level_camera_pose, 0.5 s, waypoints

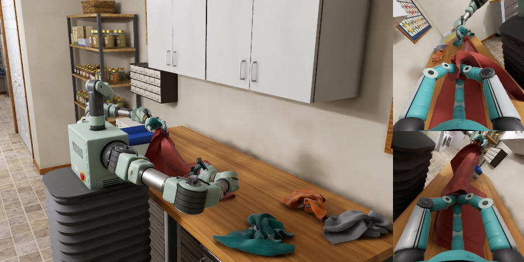R -3 618 1492, -54 18 82, 84 -1 55, 3, tips 0 -12 143, 7 2 143, -8 2 144. L -169 531 1813, 54 18 -82, -84 0 -55, 5, tips 0 8 145, 9 -6 145, -13 -4 144. Base. Camera 765, 0 28 96, 100 -1 0
R499655623446518582584499555003t500500500i500500500m500500500 L458633703554518418416500445005t500500500i500500500m500500500 B500500500

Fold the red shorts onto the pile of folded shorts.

R505659626447523581583498555020t500520488i473486477m529486475 L466642709554522419416502445024t500476483i469519473m530514477
